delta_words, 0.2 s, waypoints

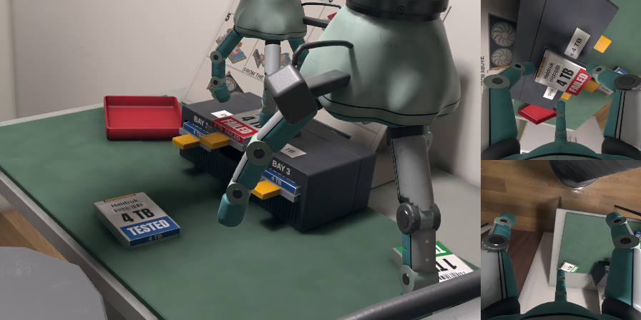R 95 233 398, 0 100 0, -31 0 95, 142, tips 0 -82 147, 71 41 147, -71 41 147. L 55 312 846, 0 100 0, 9 0 -100, 90, tips 0 52 147, 46 -27 147, -46 -26 147. Camera 448, 4 43 90, 100 -9 0

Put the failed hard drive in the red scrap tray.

R right 0 tipaway 0 L right 3 down 16 away 3 ccw 4 close 1t500499500i500500500m500500500
